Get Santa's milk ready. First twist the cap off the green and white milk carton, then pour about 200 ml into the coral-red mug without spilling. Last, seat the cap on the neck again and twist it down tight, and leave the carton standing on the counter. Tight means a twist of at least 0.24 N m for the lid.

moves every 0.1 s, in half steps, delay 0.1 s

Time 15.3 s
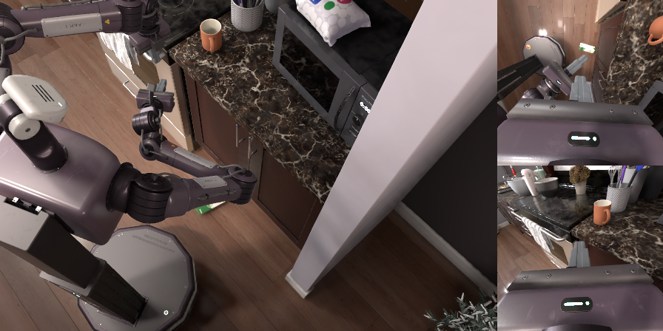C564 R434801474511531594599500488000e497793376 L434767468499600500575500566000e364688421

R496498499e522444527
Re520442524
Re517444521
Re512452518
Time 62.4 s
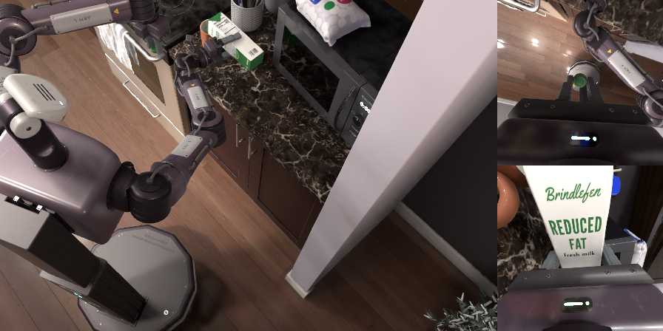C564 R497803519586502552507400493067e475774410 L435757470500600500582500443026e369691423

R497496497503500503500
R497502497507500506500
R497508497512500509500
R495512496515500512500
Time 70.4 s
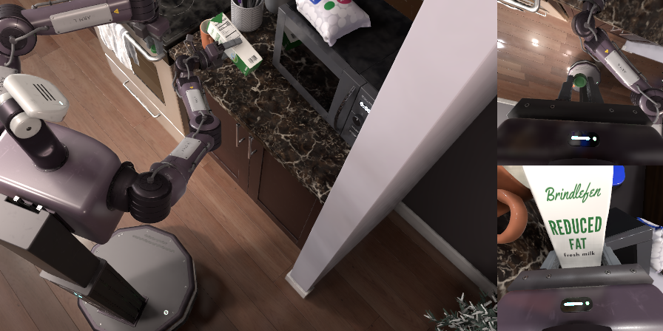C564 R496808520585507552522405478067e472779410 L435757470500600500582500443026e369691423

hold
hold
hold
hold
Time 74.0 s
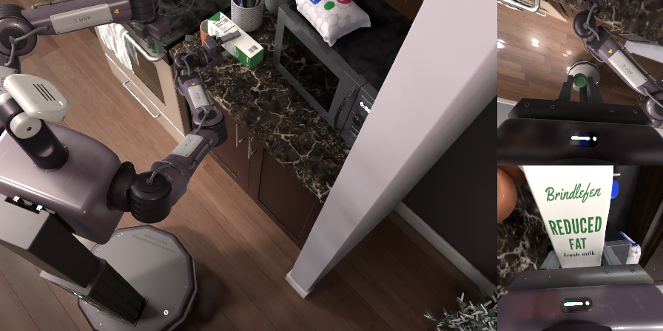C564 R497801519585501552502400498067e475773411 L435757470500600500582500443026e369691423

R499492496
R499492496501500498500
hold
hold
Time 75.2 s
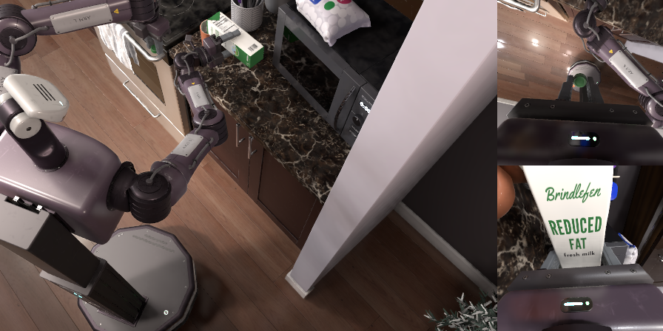C564 R497800520585500552500400500067e476772411 L435757470500600500582500443026e369691423

hold
R497498497504500501500
R496504499509500506500
R496512499515500514500
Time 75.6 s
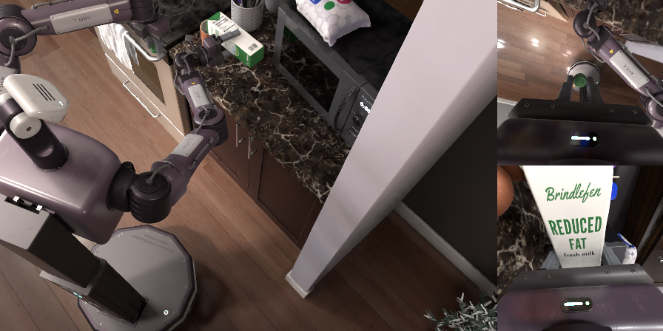C564 R497800519585500552499400500067e476772411 L435757470500600500582500443026e369691423

R496518499520500518500
R492522498523500521500
R492520498524500525500
R491512502526500526500
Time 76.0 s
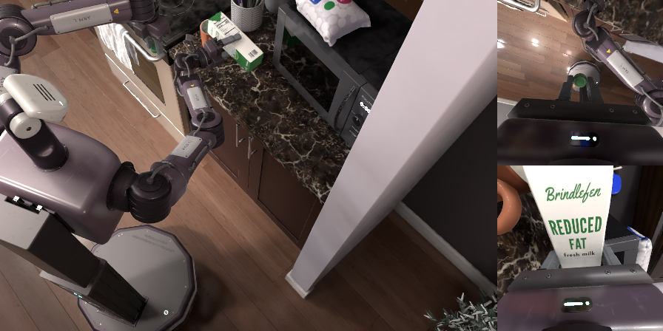C564 R496805520585504552513402486067e473776410 L435757470500600500582500443026e369691423

R489500503527500524500
R481492501525500523500
R470484496526500526500
R455482483526500526500
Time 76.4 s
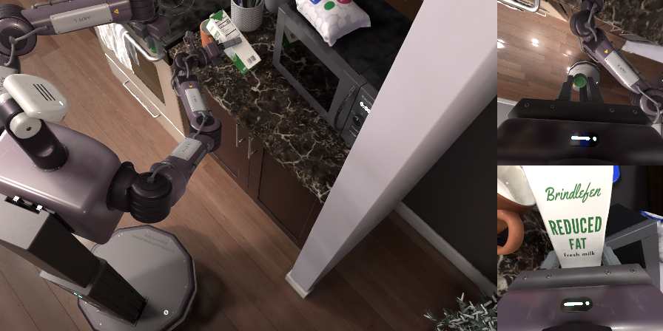C564 R494807521584511554532411468067e472779410 L435757470500600500582500443026e369691423

R441480472525500523500
R431480464525500523500
R426478461525498523500
R427482457523494523500
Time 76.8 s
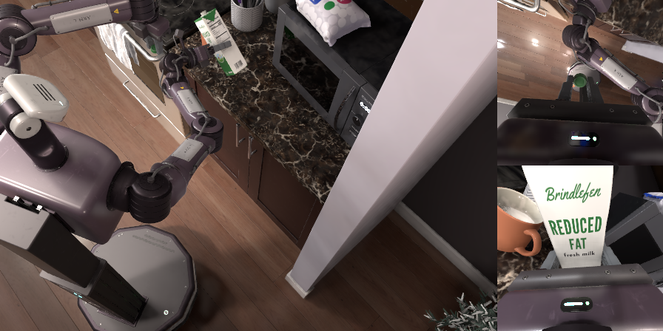C564 R482804516581517556549428452067e473779409 L435757470500600500582500443026e369691423

R432486454521490522500
R437488450517486521500
R442490447515482521500
R444492445513478522500e543488479
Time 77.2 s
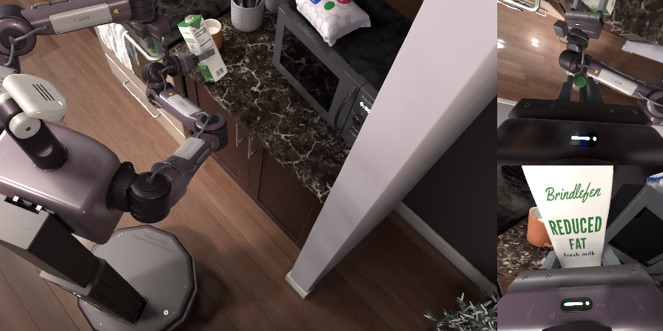C564 R467802507572523565565447446067e478775409 L434757470500600500582500443026e369691423

R447496442511476522500e550490470
R448496440511474520500e549492466
R446494440511474520500e541500465
R444496441511474520500e532512465
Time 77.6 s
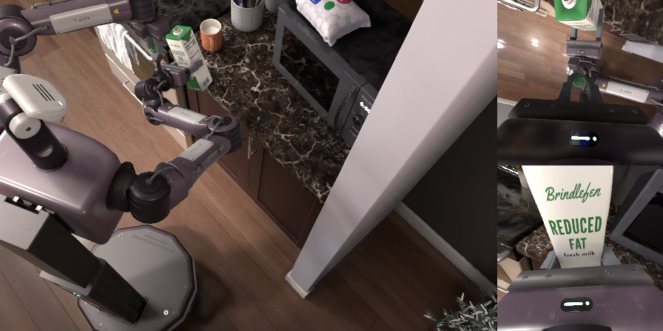C564 R456801495555528579582465455067e488771403 L435757470500600500582500443026e369691423

R444496441511474520500
R444496439511474522500 L497506497
R444494441513474522500 L497512497
R447494442511476520500 L497522497
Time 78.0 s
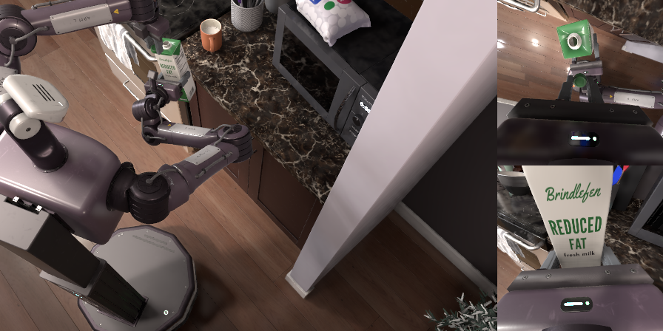C564 R444801483532528590594484471067e495773396 L435757470500600500582500443026e369691423

R454494448510478517500 L496530499
R464496463507484512500 L494526498
R477496477504490507500 L497518497
R487496488 L497508497
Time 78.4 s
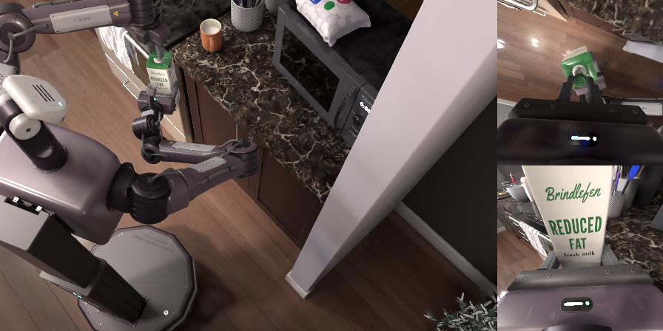C564 R435800472514525596599499486067e499778388 L434763470500600500582500443026e367693427

hold
hold
hold
hold
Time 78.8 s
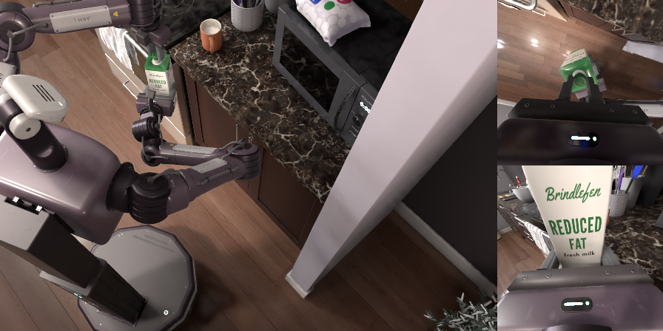C564 R434800471511525596599500488067e500778387 L435764469500600500582500443026e367694428

hold
hold
hold
hold
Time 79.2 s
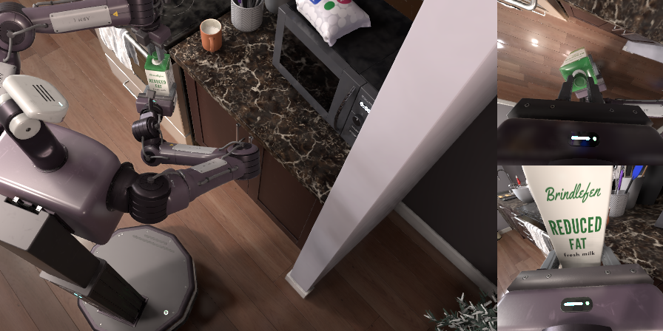C564 R434800471512525596599500488067e500778387 L434764469500600500582500443026e367694428

hold
hold
hold
hold
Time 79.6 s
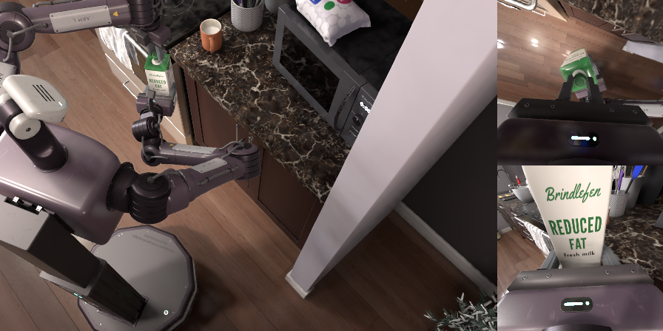C564 R434800471512525596599500488067e500778387 L434764469500600500582500443026e367694428

hold
L493502496
L491504495
L493506496
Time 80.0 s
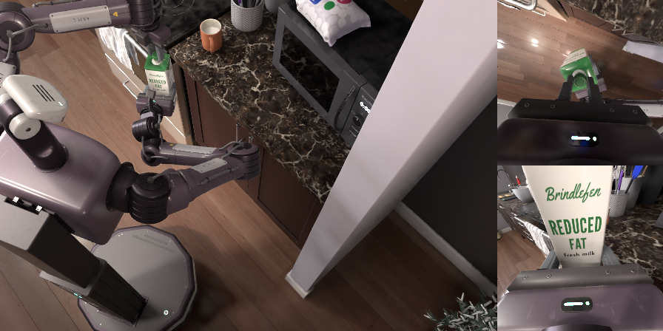C564 R434800471512525596599500488067e500778387 L434764469500600500582500443026e367693428

L495510496
L497510497
L497508497
L497504497
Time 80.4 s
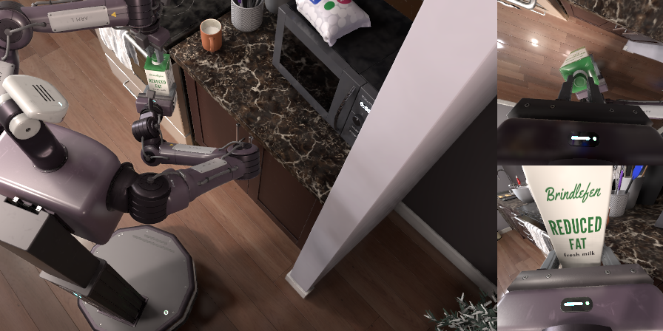C564 R434800471512525596599500488067e500778387 L434766469500600500582500443026e366694429

hold
hold
L494500500
hold
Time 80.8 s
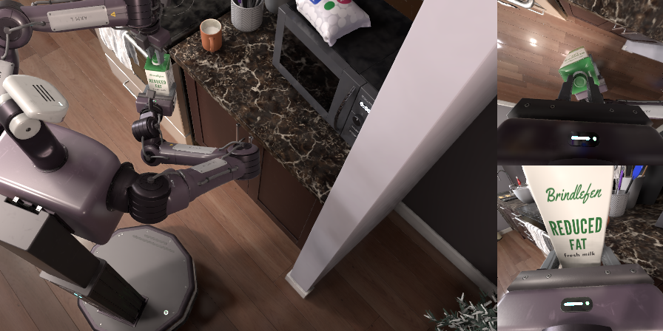C564 R434800471511524596599500488067e500778387 L434767469500600499582499443026e365694430

hold
L496498499504512501500
L496498499504528501500
L494500498502552501500
